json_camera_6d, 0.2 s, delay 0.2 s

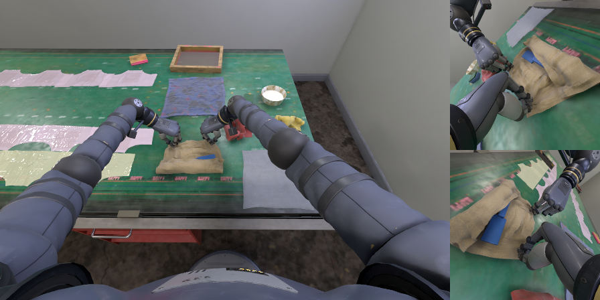R -64 -36 809, -2 57 82, -100 0 -3, 0, tips 15 35 123, 22 42 123, 6 41 122, -10 43 56, -22 42 51. L -219 -25 800, 3 57 82, -100 -3 6, 0, tips 15 -32 123, 24 -43 123, 6 -42 123, -10 -43 56, -22 -42 51. Base. Head 0 55. Camera 1505, 0 -57 -82
{"right": {"position": [-0.064, -0.036, 0.809], "rotation": [0.014, 0.819, -0.574, -1.000, -0.003, -0.028], "gripper": 0.000, "thumb": [0.015, 0.035, 0.123], "index": [0.022, 0.042, 0.123], "middle": [0.006, 0.041, 0.122], "ring": [-0.010, 0.043, 0.056], "little": [-0.022, 0.042, 0.051]}, "left": {"position": [-0.219, -0.025, 0.800], "rotation": [-0.056, 0.820, -0.569, -0.998, -0.027, 0.060], "gripper": 0.000, "thumb": [0.015, -0.032, 0.123], "index": [0.024, -0.043, 0.123], "middle": [0.006, -0.042, 0.123], "ring": [-0.010, -0.043, 0.056], "little": [-0.022, -0.042, 0.051]}, "base": [0.000, 0.000, 0.000], "head": [0.001, 0.960]}

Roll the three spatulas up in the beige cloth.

{"right": {"position": [-0.065, -0.036, 0.808], "rotation": [0.013, 0.817, -0.576, -1.000, -0.005, -0.031], "gripper": 0.000, "thumb": [0.017, 0.051, 0.117], "index": [0.020, 0.037, 0.120], "middle": [0.005, 0.038, 0.120], "ring": [-0.010, 0.043, 0.056], "little": [-0.021, 0.041, 0.051]}, "left": {"position": [-0.217, -0.023, 0.800], "rotation": [-0.058, 0.817, -0.573, -0.998, -0.025, 0.065], "gripper": 0.000, "thumb": [0.017, -0.049, 0.117], "index": [0.021, -0.038, 0.121], "middle": [0.005, -0.037, 0.119], "ring": [-0.011, -0.043, 0.056], "little": [-0.022, -0.042, 0.051]}, "base": [0.000, 0.000, 0.000], "head": [0.000, 0.960]}
